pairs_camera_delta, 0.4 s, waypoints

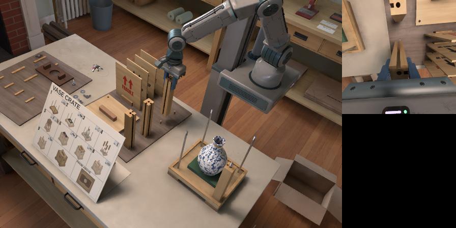R -6 -130 1335, -13 70 70, -74 -54 40, 34. Base. Camera 1095, 13 -71 -70

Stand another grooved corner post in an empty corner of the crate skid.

position x=+115 y=-106 z=-55 rotation rx=-0.6 ry=+0.6 rz=-0.1 grip=-10 | base forward=+0 left=+0 turn_left=+0.0
